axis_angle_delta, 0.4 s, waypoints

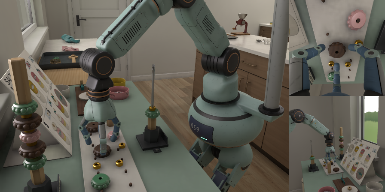R 532 67 47, 0 0 -100, -68 74 0, 68, tips 0 -42 147, 37 21 147, -36 21 146. Camera 765 679 460, -49 -79 -37, -85 53 1

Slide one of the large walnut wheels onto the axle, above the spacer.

position: 0.0 0.0 -2.0; rotation: 0.00 0.00 -1.00 0.5; gripper: 6.9; thumb: 0.0 0.0 0.0; index: 0.0 0.1 0.0; middle: 0.1 -0.1 0.0
